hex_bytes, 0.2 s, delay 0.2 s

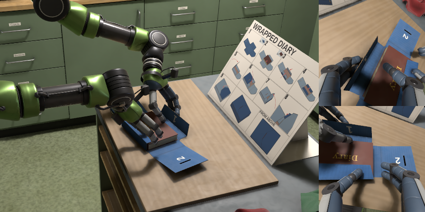R -7 735 1043, 55 82 17, 59 -23 -78, 42, tips 0 -30 145, 12 29 147, -12 29 146. L 48 751 1167, 38 79 -47, -54 -23 -81, 50, tips 0 34 145, 12 -33 146, -12 -34 146. Base. Camera 799, 1 52 85, 100 -3 0

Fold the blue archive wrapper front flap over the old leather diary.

800800800800800800A188008008008008008008008008007EB85C7A18527F984D9B6800800800800800800800800800800800800
